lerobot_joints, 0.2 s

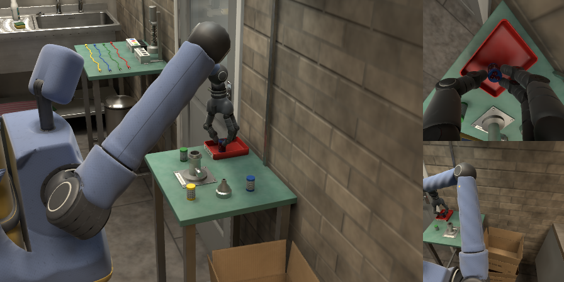R joints 133 -6 -121 89 -59 41 -120, 721 207 936, 4 -7 -100, 55 -83 8, 24, tips 0 -24 175, 15 23 177, -15 22 177. Torso joints 457. Camera -115 -1372 1789, 40 81 -43, 90 -45 1
{"j1.pos": 133.2, "j2.pos": -6.5, "j3.pos": -121.2, "j4.pos": 89.1, "j5.pos": -59.5, "j6.pos": 41.2, "j7.pos": -119.6, "grip.pos": 16, "thumb_x.pos": 0.0, "thumb_y.pos": -23.8, "thumb_z.pos": 175.4, "index_x.pos": 15.2, "index_y.pos": 23.1, "index_z.pos": 177.5, "middle_x.pos": -15.2, "middle_y.pos": 22.1, "middle_z.pos": 177.5, "t1.pos": 457.3}

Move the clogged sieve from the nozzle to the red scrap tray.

{"j1.pos": 133.5, "j2.pos": -6.5, "j3.pos": -121.1, "j4.pos": 88.9, "j5.pos": -59.6, "j6.pos": 41.5, "j7.pos": -119.8, "grip.pos": 30, "thumb_x.pos": 0.0, "thumb_y.pos": -34.8, "thumb_z.pos": 175.9, "index_x.pos": 15.2, "index_y.pos": 34.6, "index_z.pos": 177.5, "middle_x.pos": -15.2, "middle_y.pos": 34.2, "middle_z.pos": 178.0, "t1.pos": 457.4}
